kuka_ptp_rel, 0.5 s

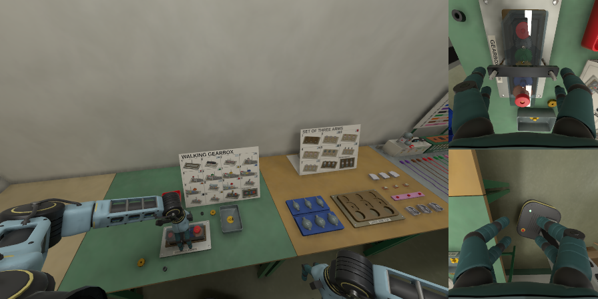R joints 52 76 -100 133 -132 65 49, 261 -255 129, -1 0 -100, -95 -32 0, 41, tips 19 -29 131, 19 28 131, -19 28 131, -19 -29 131. L joints 42 58 -84 106 -124 61 74, 364 235 71, 2 -7 -100, 94 34 -1, 112, tips 18 66 131, 19 -66 131, -19 -65 131, -19 65 131. Torso joints 831. Base. Camera 136 16 779, 74 15 -66, 20 -98 0

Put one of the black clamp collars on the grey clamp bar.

R: PTP_REL {A1 0.03, A2 0.02, A3 0.02, A4 0.01, A5 0.06, A6 0.03, A7 -0.04}
R: GRIP(41.5)
L: PTP_REL {A1 6.04, A2 1.99, A3 -1.08, A4 4.51, A5 4.98, A6 4.50, A7 -14.31}
